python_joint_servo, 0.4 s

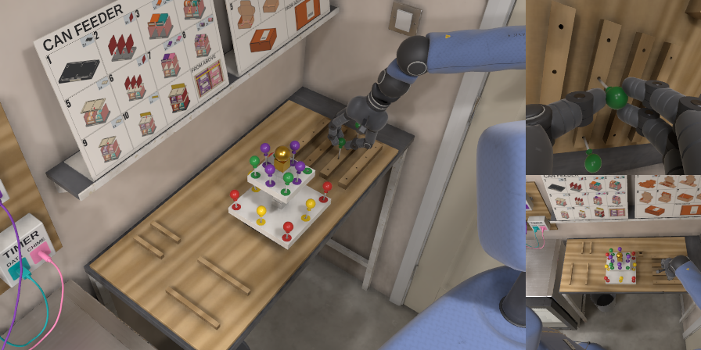R joints 116 49 -122 111 -52 0 109, 816 -243 108, 33 22 -92, 66 64 39, 12, tips 0 -18 176, 15 18 178, -15 15 177. Torso joints 680. Base. Camera -127 400 1091, 65 -27 -71, -38 -93 1
arm.servo_j([2.023, 0.849, -2.135, 1.946, -0.901, 0.001, 1.900])
arm.gripper.move(0.012)
arm.move_thumb(0.000, -0.018, 0.176)
arm.move_index(0.015, 0.018, 0.178)
arm.move_middle(-0.015, 0.015, 0.177)
torso.move(0.680)
base.move(0.000, 0.000, 0.000)

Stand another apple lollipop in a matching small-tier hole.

arm.servo_j([2.092, 0.830, -2.083, 2.022, -0.975, 0.027, 2.016])
arm.gripper.move(0.000)
arm.move_thumb(0.000, -0.011, 0.173)
arm.move_index(0.015, 0.011, 0.176)
arm.move_middle(-0.015, 0.009, 0.175)
torso.move(0.682)
